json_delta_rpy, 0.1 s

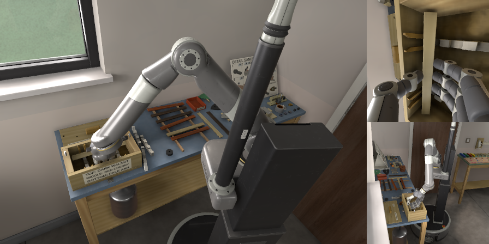R 257 610 68, 58 25 -78, -72 -30 -63, 18, tips 0 -22 175, 30 19 178, 0 19 178, -30 19 178. Base. Camera -500 416 866, 75 -17 -63, -13 -99 11

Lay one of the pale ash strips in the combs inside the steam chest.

{"arm": {"position": {"x": 0.2, "y": 0.1, "z": -4.3}, "grip": 0.02}}
